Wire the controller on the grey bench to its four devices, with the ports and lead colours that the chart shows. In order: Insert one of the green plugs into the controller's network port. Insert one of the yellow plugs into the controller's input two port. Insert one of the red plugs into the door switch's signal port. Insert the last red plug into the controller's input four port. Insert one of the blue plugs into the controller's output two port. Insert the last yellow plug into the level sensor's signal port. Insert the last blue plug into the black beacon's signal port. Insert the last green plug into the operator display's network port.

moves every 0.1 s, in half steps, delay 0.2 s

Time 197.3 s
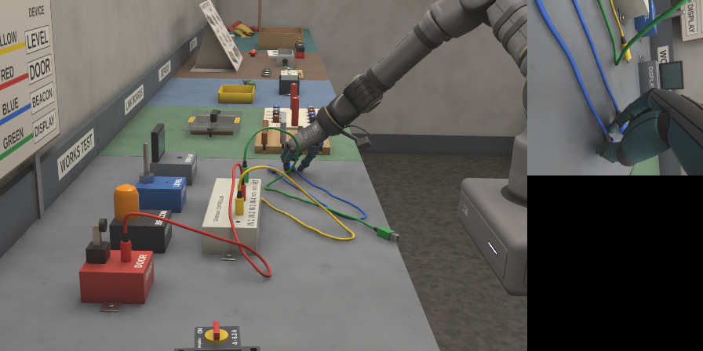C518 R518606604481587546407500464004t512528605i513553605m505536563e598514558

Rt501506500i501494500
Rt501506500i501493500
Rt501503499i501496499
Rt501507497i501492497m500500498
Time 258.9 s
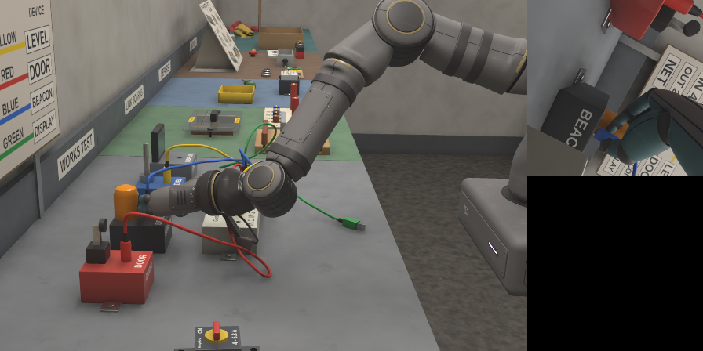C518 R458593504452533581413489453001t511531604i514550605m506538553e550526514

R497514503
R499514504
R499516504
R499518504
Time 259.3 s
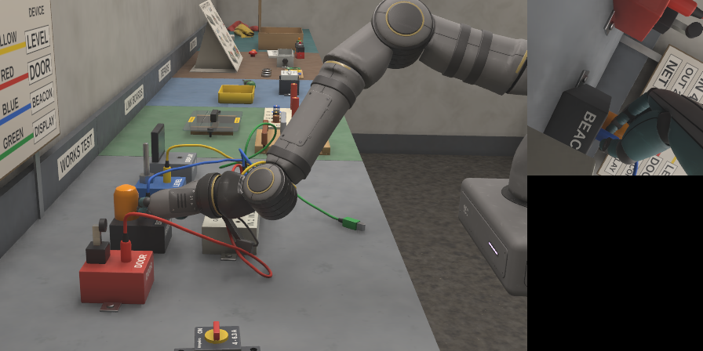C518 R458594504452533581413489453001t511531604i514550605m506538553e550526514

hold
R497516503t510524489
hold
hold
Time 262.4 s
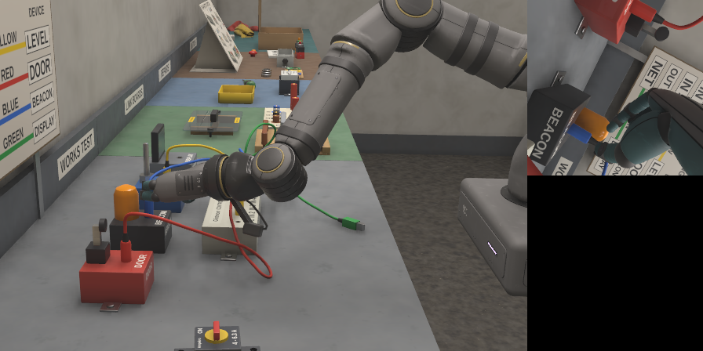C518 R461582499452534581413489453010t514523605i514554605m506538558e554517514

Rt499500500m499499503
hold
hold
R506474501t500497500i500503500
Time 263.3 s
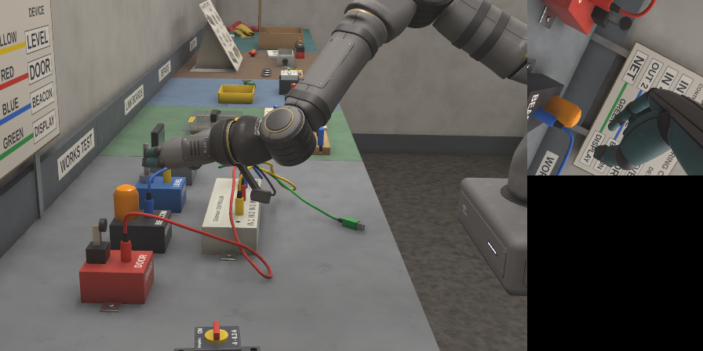C518 R466570498449536578415490449014t513521605i513558605m505536562e564504517

R629478487458468453500
R613492487457472450500
R594498488458474446500
R581498491460474447500
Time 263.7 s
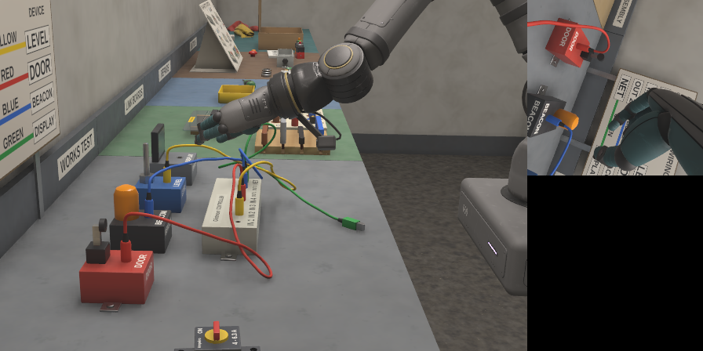C518 R487563494445561557426495433014t513520605i513558605m505536562e590486515

R575494490458478444500
R574492494457486442500
R575498498458494436500
R570500501458500436500
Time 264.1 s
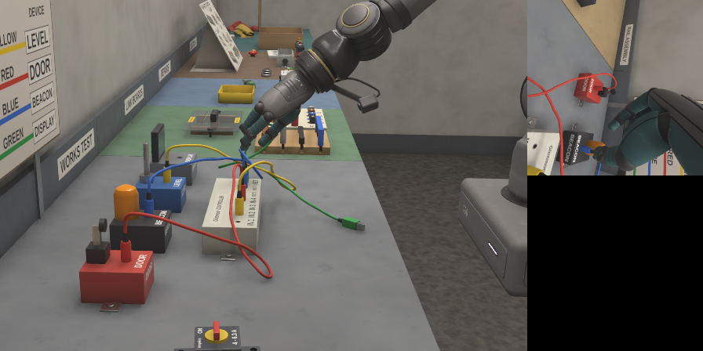C518 R501563491460586532435498424014t513520605i513558605m505536562e602482503

R564502499458504436500
R558504498456506438500
R552508498453506439500
R546512499451506440500
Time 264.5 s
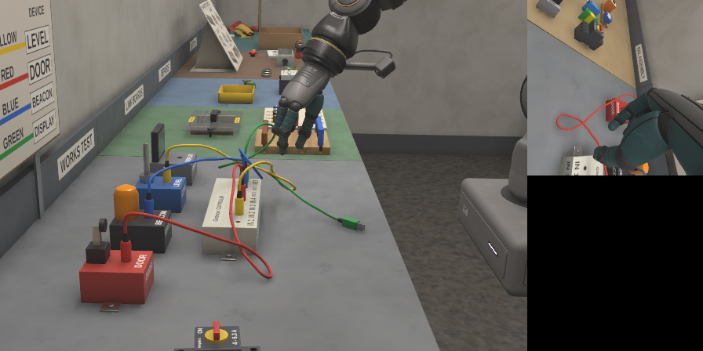C518 R514564490494599509436503424014t513520605i513558605m505536562e601482506

R541516500450504442500e445522563
R537520501450504444500
R533524500448504446500
R531528501447506448500
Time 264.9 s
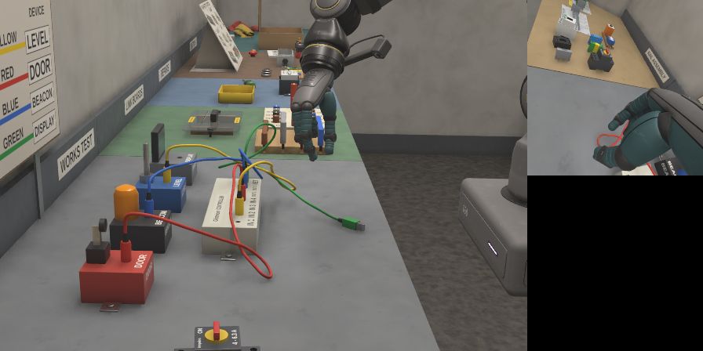C518 R523566488527594481434504425014t513520605i513558605m505536562e593485516

R531538501452506453500
R531550499460504461500
R525560498471502474500
R517560498
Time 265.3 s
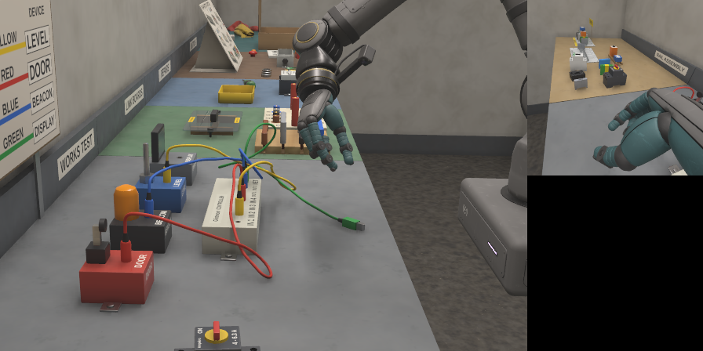C518 R529570488551573455433501426014t513520605i513558605m505536562e583493528

R508544500495500495500
R504524501
hold
hold
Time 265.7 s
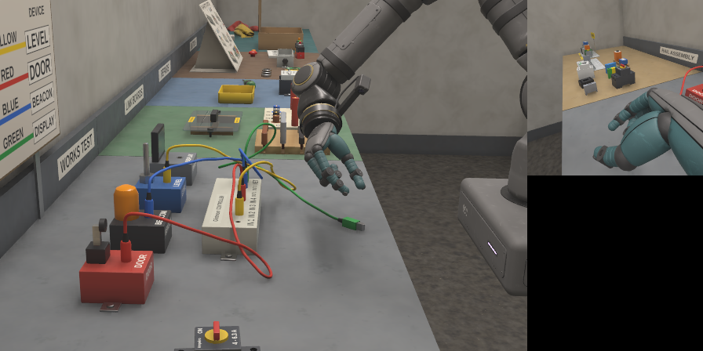C518 R532579487556564448432500426014t513520605i513558605m505536562e579498533

hold
hold
B500494500
B501481500
B502465500
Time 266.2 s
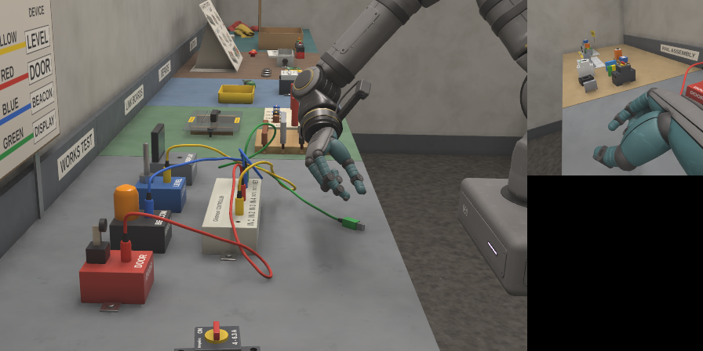C518 R532579487557564448432500426014t513520605i513558605m505536562e579498534

B504451500
B504443500
B504440500
B503442499
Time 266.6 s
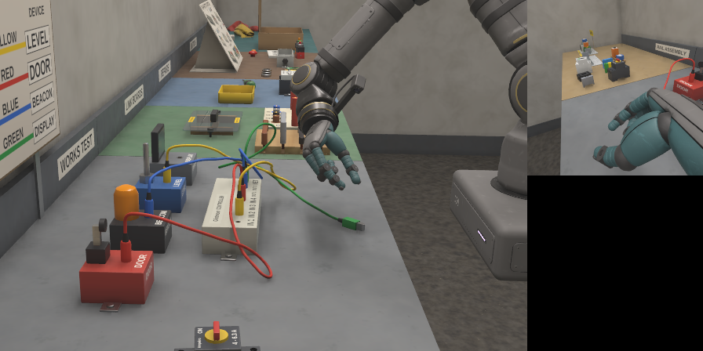C518 R532579505556564448432500426014t513520605i513558605m505536562e578498551

B503448499
B503460500
B502476500
hold
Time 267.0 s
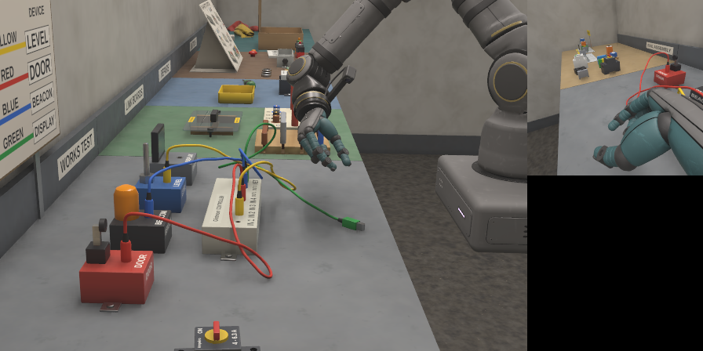C518 R531579527556564448432500426014t513520605i513558605m505536562e578498573

hold
hold
hold
hold
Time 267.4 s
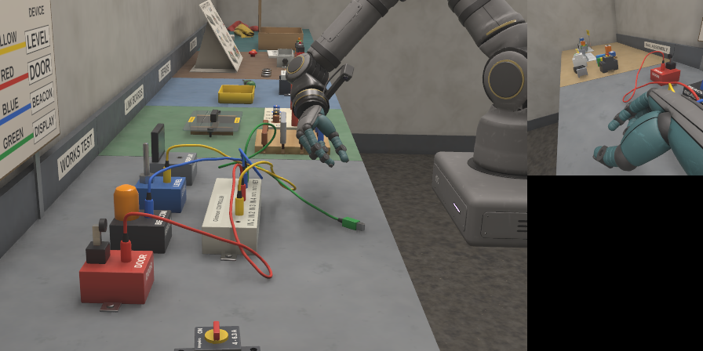C518 R531579528556564448432500426014t513520605i513558605m505536562e578498575

hold
hold
R506524500
R515552499
R525588498500502500500
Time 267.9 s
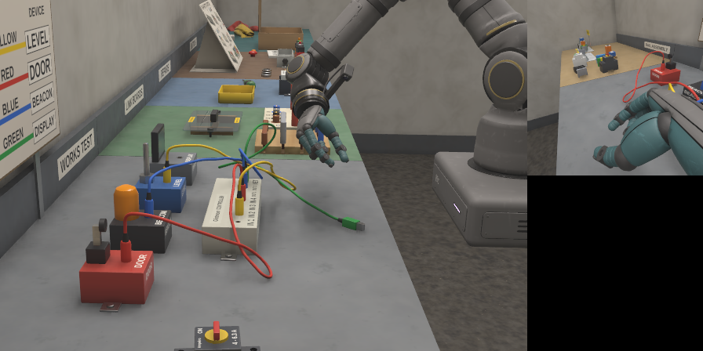C518 R531579529556564448432500426014t513520605i513558605m505536562e578498575

R530608497
R528606497
R521590497
R513566497
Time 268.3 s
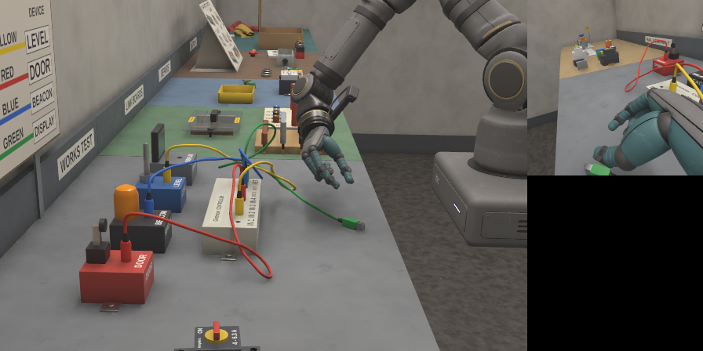C518 R535594528556564447432500427014t513520605i513558605m505536562e573506580

R509550498
R502530499
hold
R500504500
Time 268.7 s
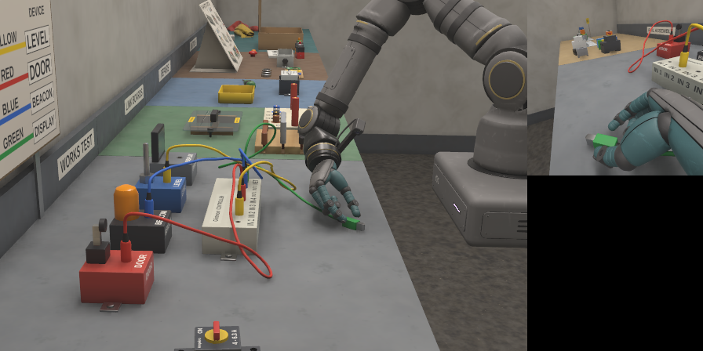C518 R537605528556564448432500427014t513520605i513558605m505536562e569513583

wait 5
Rt499500500
hold
hold
Rt499505500i499495500
hold
Rt500505500i500495500
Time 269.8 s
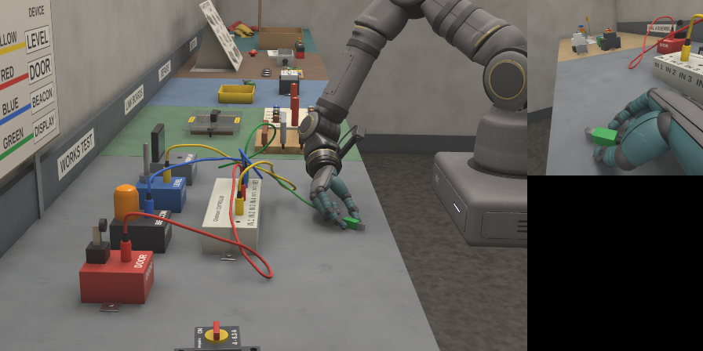C518 R537606528556564448432500427013t513521605i513557605m505536562e569513583

Rt500505500i501494500
Rt500505500i501494500
Rt499505500i500494500
Rt499504499i500495499
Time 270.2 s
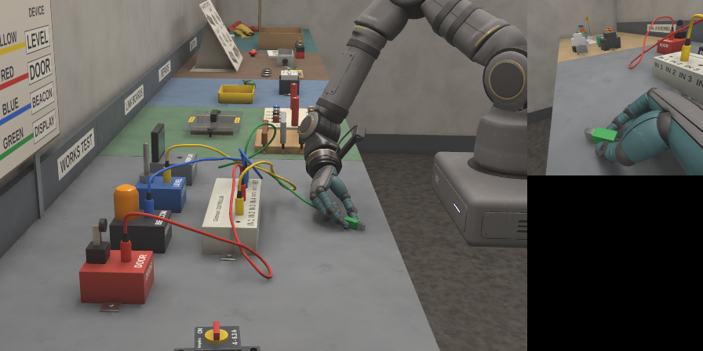C518 R537606528556564448432500427005t513526605i513551606m505536562e569513583

Rt500514495i502486494m500500498
Rt502523490i504478489m501500497
Rt501519492i503482492
Rt501511496i502490496m500500497
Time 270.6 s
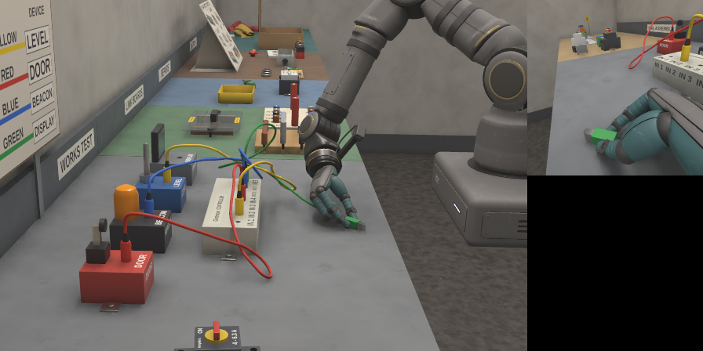C518 R537606528556564448432500427002t513528605i513549605m505537561e569513583

Rm500500497
Ri497489496
Rm500500497
hold
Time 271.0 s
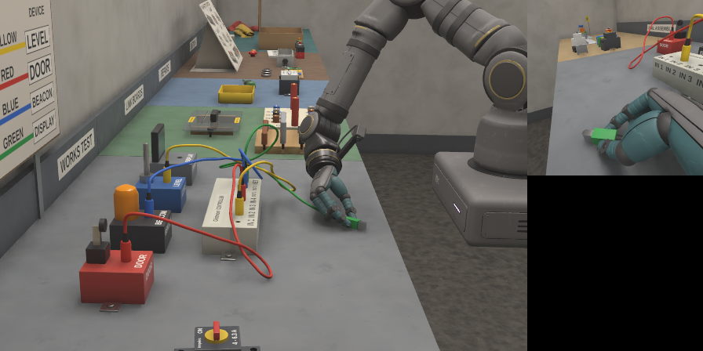C518 R537606528556564448432500427002t513528604i514550605m505537557e569513583

hold
Rt502510497m500500498
hold
R500488502
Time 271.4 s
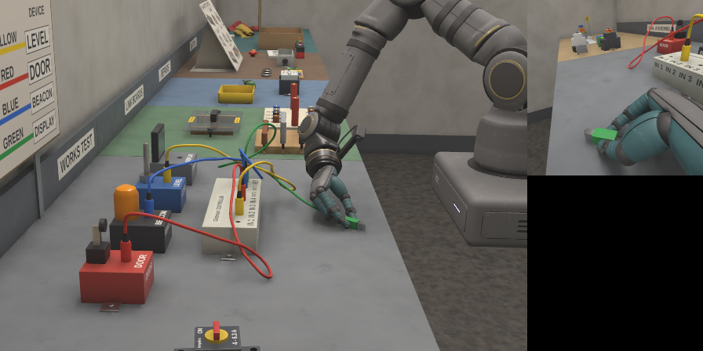C518 R537606528556564448432500427002t513528604i513550606m505537555e569513583

R500466508t501511497m500501499
R497442520510498500500
R497426538530494503500
R493424552550488506500t501514495i502486494
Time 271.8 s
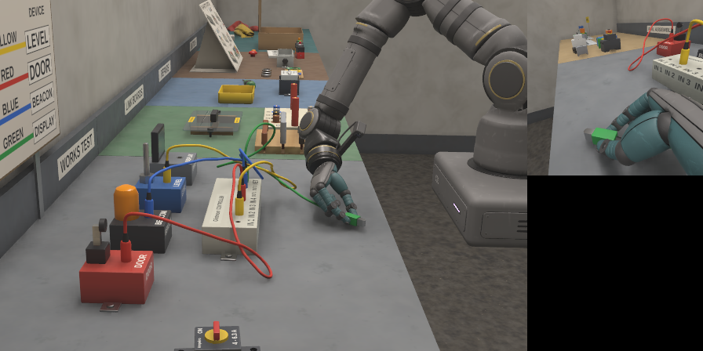C518 R537602529556565448432501427003t514528604i513549606m505537553e571510582

R494434565562486507500t502516494i503484493
R492446572568488507500t502519493i503482492
R493456579571494505500t502521492i504480491
R489462584571498505500t503523490i503477489
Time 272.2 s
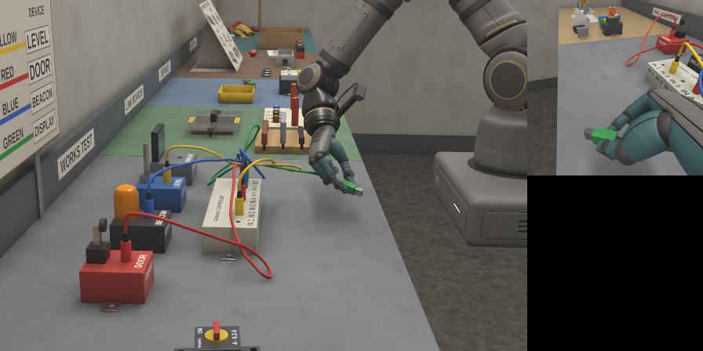C518 R537591540556579475436522426002t514528604i515549605m505538553e580494569

R485466587571504505500t504524490i501476488
R477468591570506507500
R469470593570510509500i505477488
R459470599571512512500
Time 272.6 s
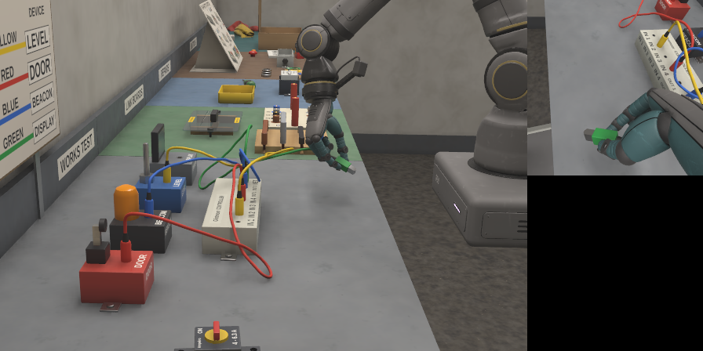C518 R534586555554584509435548441002t513528604i513549605m505538553e586487558

R448472601568516515500
R436472602566518523500
R424474601563520528500
R410476597557520535500
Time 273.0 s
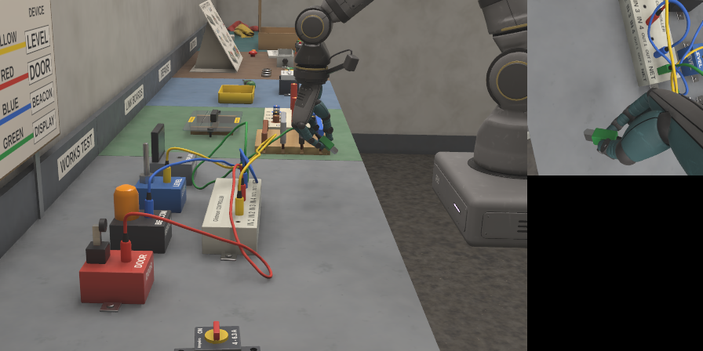C518 R527581572549579537426560469002t513528604i513549605m505538553e587486554

R399480590552520540500
R386484577545518544500
R377490562536514548500t503525489i505476488
R370498544526508552500
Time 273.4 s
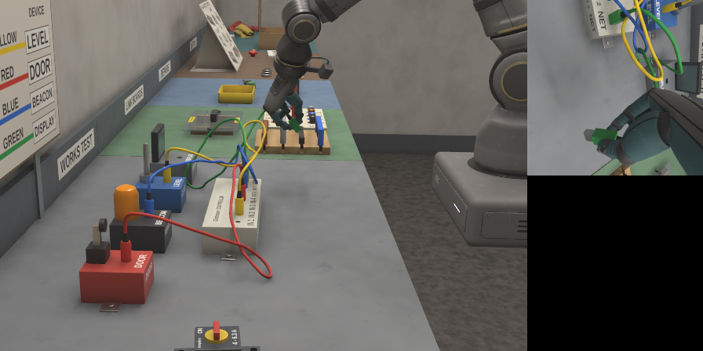C518 R511576589539574555413549497002t513528604i513549605m505538553e581488553

R364506524518502554500
R363514505511498554500
R364522493504496550500
R365532487500496543500
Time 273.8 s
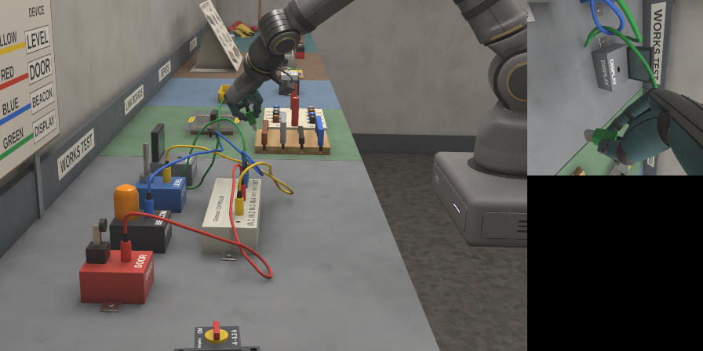C518 R488576595519575564402521505002t512529604i513549605m505538553e571495551

R370544484499496531500
R386550484
R413548487
R447538491
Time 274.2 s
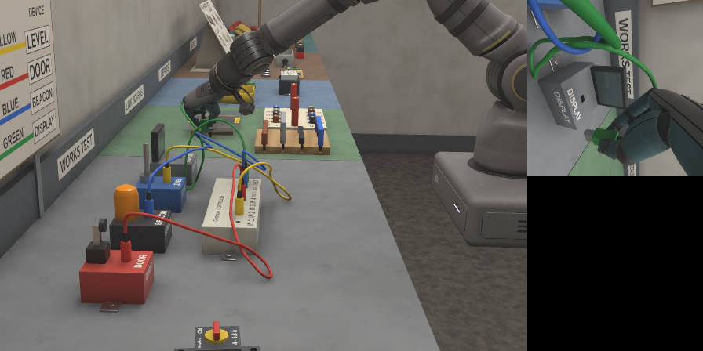C518 R466582592503577564400501503002t512529604i513549605m505538553e558507549

hold
R492510498t502518493i503481492m500500499
R498502500500500502500t502512496i502488496
hold
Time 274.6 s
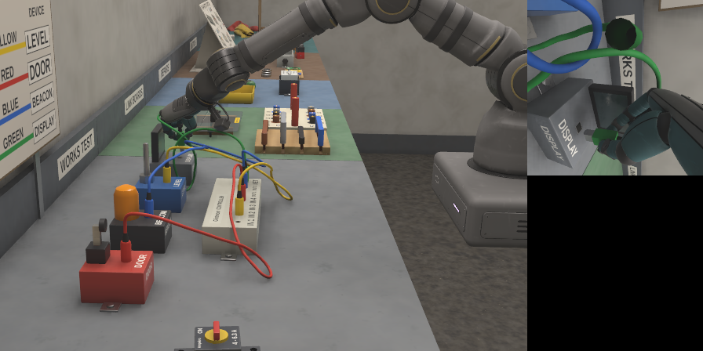C518 R459586591502577564400500503002t512529604i515549605m505538553e554514549

hold
hold
hold
R500504502500502506500e499502498
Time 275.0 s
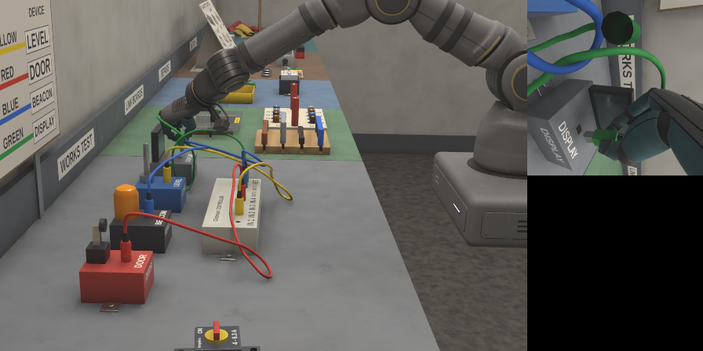C518 R459587591502577564400500503002t511529604i513550606m506538552e553514549

R500506500503506513500
R500508500503508519500
R499508498504510524500
R499508498503510521500
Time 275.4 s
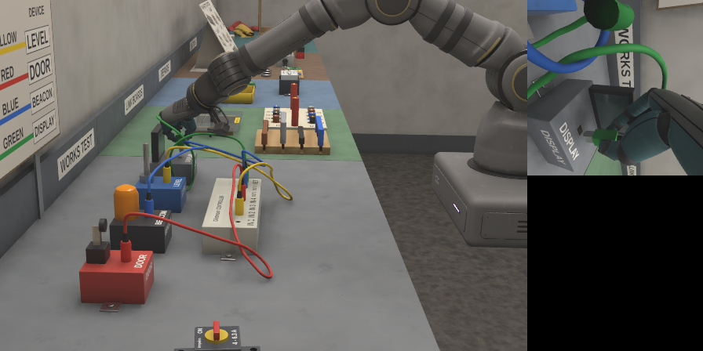C518 R459587591499576565400494506002t511529604i513550606m506538552e553514547

R499506498504508517500
hold
hold
R500500502500500502500
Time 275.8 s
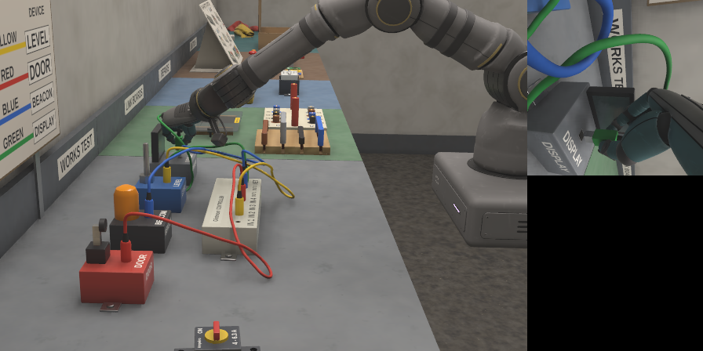C518 R459588591494575566402483510002t511529604i513550606m506538552e552516540

hold
hold
hold
R502504500502498500500
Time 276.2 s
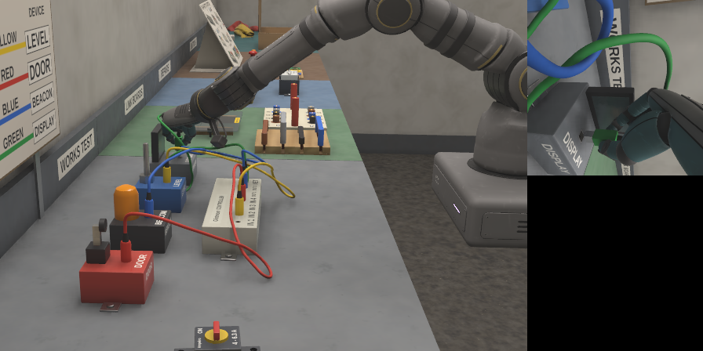C518 R458589591494575566402483510002t511529604i513550606m506538552e552516540

R502508499500494500500
R502512499
R500512498
R500508500
Rt503514495i503484494
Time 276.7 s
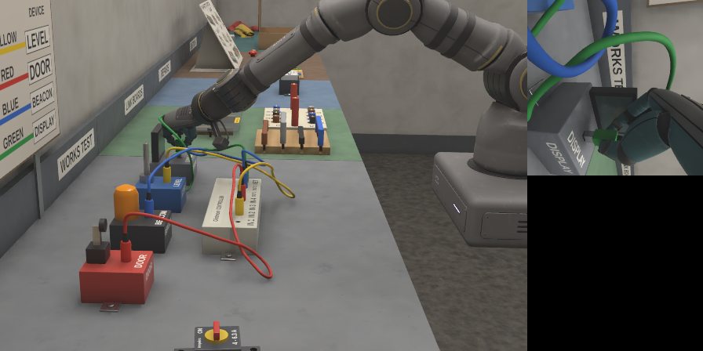C518 R459590591492575566402483508002t511529604i513550606m506538552e552516539

Rt503517494i503482493
Rt504519493i504479491
Rt504521492i504477490
Rt505523490i505475488
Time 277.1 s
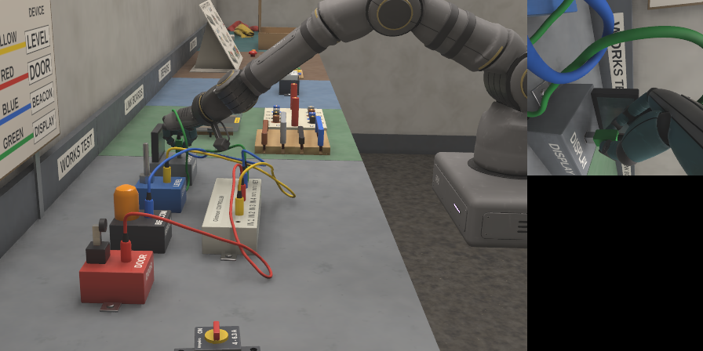C518 R459590590492575566402483508002t510529604i513550606m506538552e552517539

Rt505525489i505474487
R500500502
R500498502t506524490
R500496502
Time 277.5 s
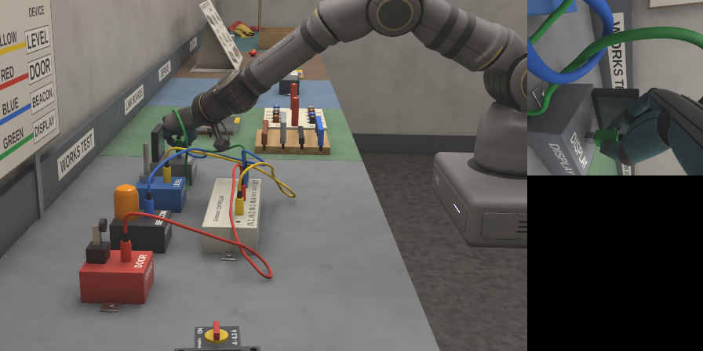C518 R459590590492575566402483508001t509530604i514549606m506538552e552517539

R500496500
Rt506522491i504477489
Rt504515495i502484494
Rt504511497i502487496
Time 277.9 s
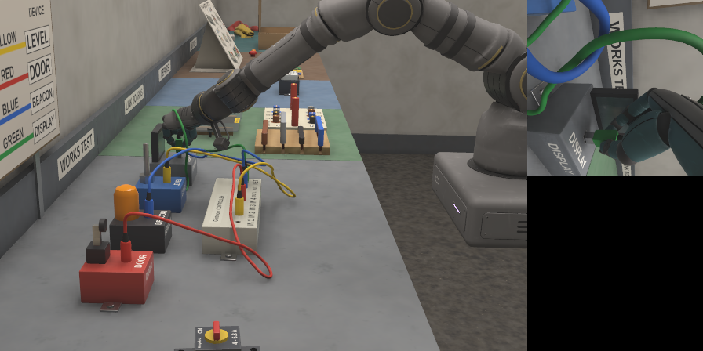C518 R459590590492575566402483508001t510529604i514549606m506538552e552516539

hold
Ri502487495
Rt502513496
hold
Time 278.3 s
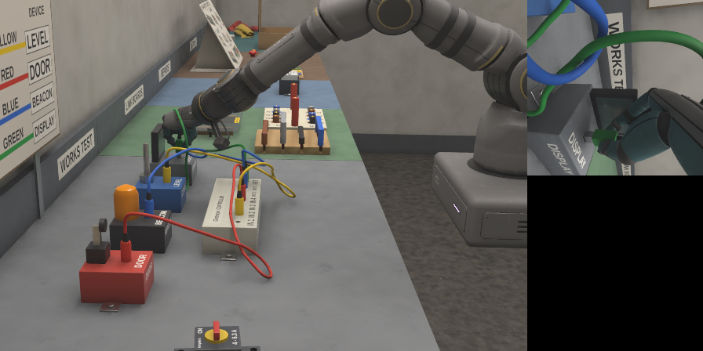C518 R459590590492575566402483508003t512528605i514549606m506538552e552516539

R501502502
R501504502
R502506500
R500506500
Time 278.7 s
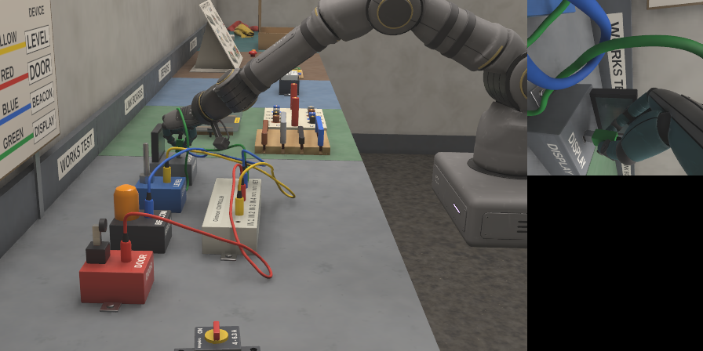C518 R459590590492575566402483508003t512527605i513549606m506538552e552516539

R500506500
hold
R500504502t503516495i503486495
Rt503519493i503483493
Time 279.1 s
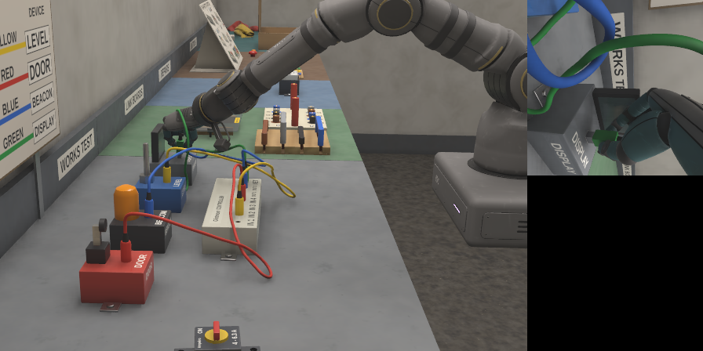C518 R459590590492575566402483508003t511528605i513549606m506538552e552517538

Rt503521492i503481492
Rt504523491i504478490
Rt504525489i504476488
Rt505525489i504475487
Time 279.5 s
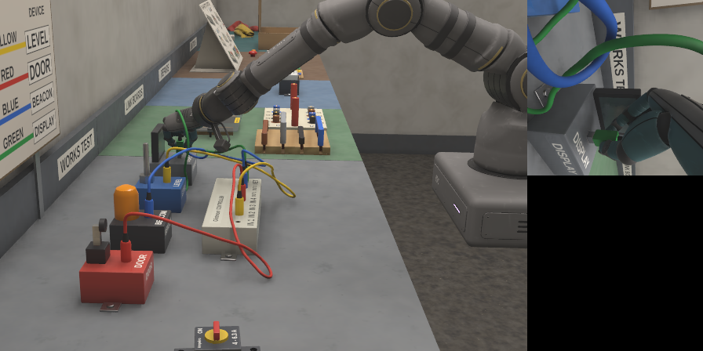C518 R459591590492575566402483508002t510529604i515549606m506538552e552517538

hold
hold
R500502502501500502500t506527487i506473486
R501504504501500504500
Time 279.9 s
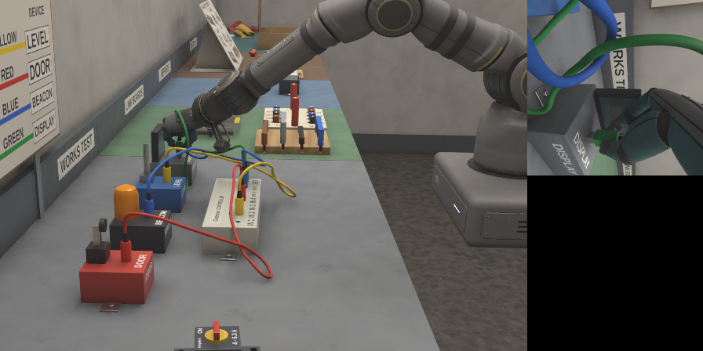C518 R459591590492575566402483508001t510529604i513549606m506538552e552517538

R501508504500500506500
R501510502500500508500
R501514502502500509500
R500514502502500509500
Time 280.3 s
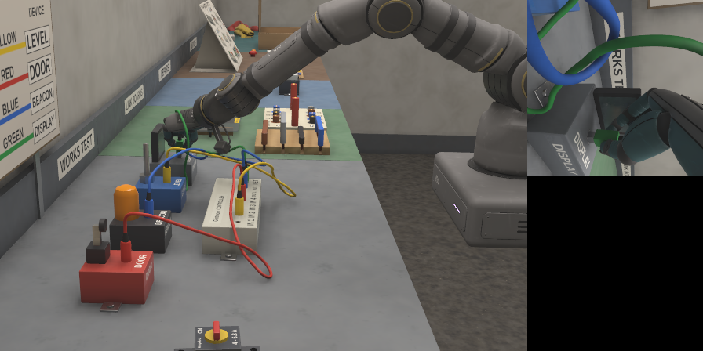C518 R459591590490574566402480508001t510529604i513549606m506538552e552518536

R500514502500500506500
R500514502500500506500
R501514502
hold
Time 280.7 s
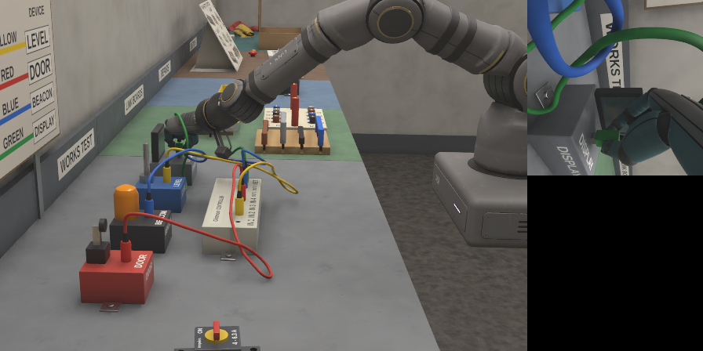C518 R459592590486573567403475508001t508530603i513550606m506538552e552519535

hold
hold
hold
hold
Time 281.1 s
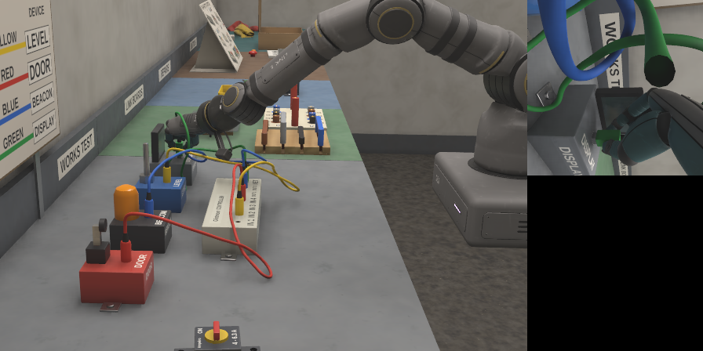C518 R459592590485573567404474508000t508531603i513550606m506538552e551519534

R499514504t510527487i507469483
R499516504t510528486i507468482
R499518504
R499520504i507469482
R499522504
R499522504
R499522504
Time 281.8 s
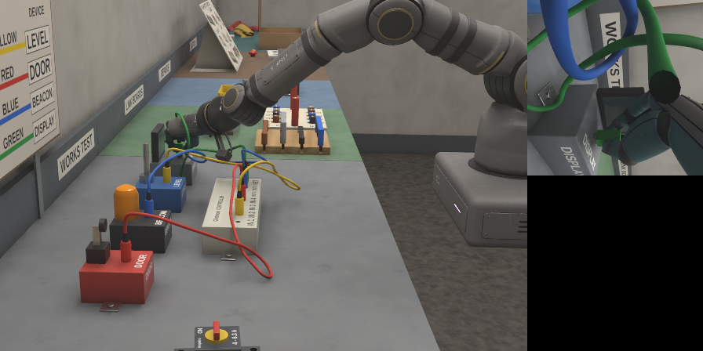C518 R459593590485573567404474508000t508531603i513550606m506538552e551520534

hold
R499520504
hold
Rt509528486i507468482
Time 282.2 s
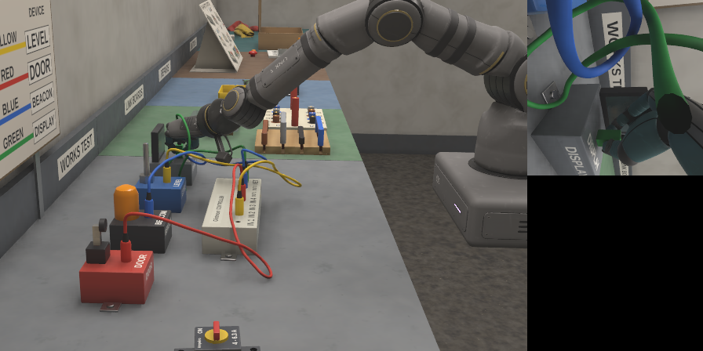C518 R459594590485573567404473508000t508531603i513550606m506538552e551520535

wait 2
R499510504t509526487i507470483
R500502502t509525488i506471484
R500496502t509524489i506471485
R500492502
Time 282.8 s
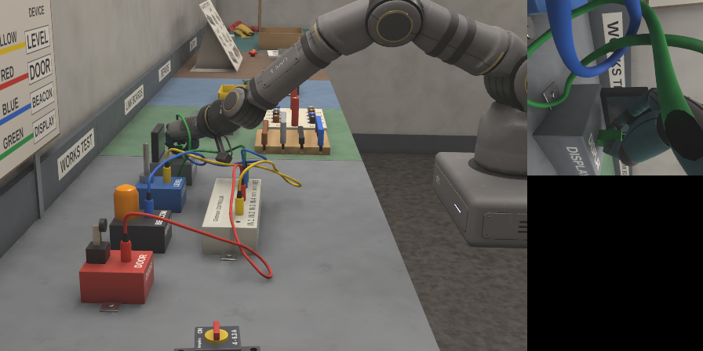C518 R459594590485573567404474508000t507532603i513550606m506538552e551520535

R500492502t507523490i505472486
hold
Rt505517494i503479491
Rt505519492i503478490
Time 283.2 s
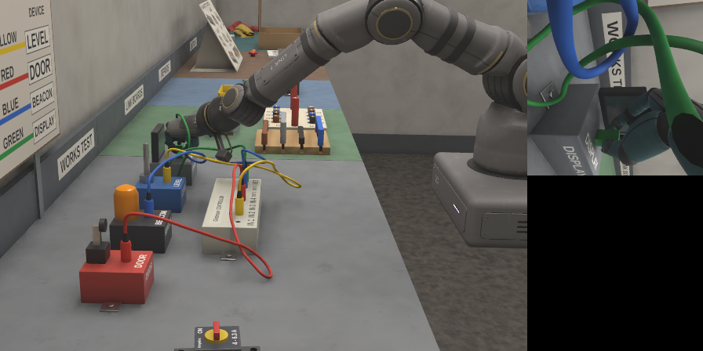C518 R459593590486573567404475508001t509531603i514550606m506538552e551519535

Rt505522491i503476489
Rt505524489i503474487
Rt502513496i501486495
Rt501500500i501500500
Rt501499500i501501500
Rt501499500i501502500
R500500500t500499500
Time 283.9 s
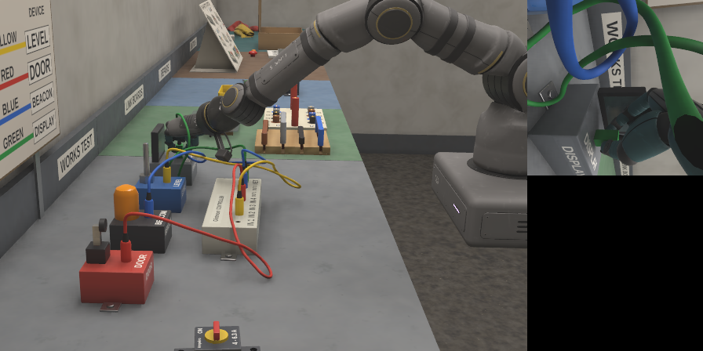C518 R459593590486573567404474508003t509529604i514551606m506538552e551519535

Rt500498500i500502500
R500502500t501495500i499504500m500499504
Rt502495500i499503499m500499505
Rt502497500i498502499m500501506
Rm500500505
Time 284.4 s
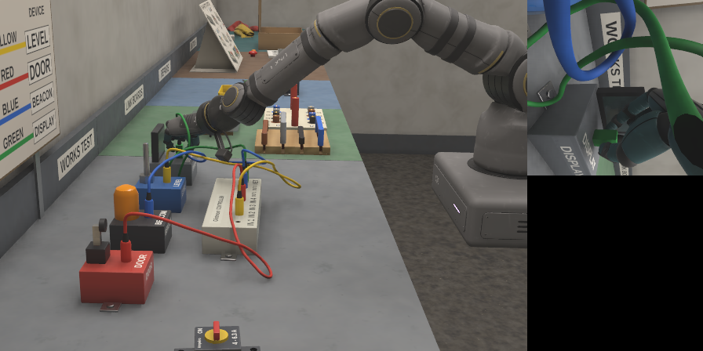C518 R459593590486573567404474508008t510525604i514555606m506537554e551519535

Rt501500500i499500500m500500505
Rm500500502
Rm500500502
R501502502
